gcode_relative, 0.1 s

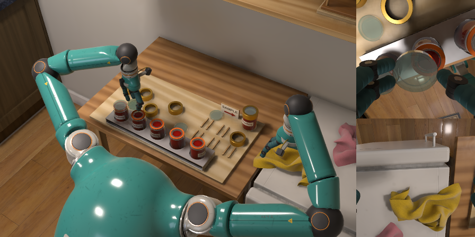R 375 -344 236, 0 0 -100, 0 100 0, 126, tips 0 -75 146, 12 74 147, -12 74 147. L 402 269 147, 2 2 -100, -43 -90 -2, 47, tips 0 33 145, 12 -31 146, -12 -31 146. Base. Camera -513 -597 1383, 55 40 -73, 56 -83 -4

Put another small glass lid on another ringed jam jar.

T2 G91 G1 X-1.0 Y-3.1 Z-7.9 A0.0 B0.0 C0.0 S32.7
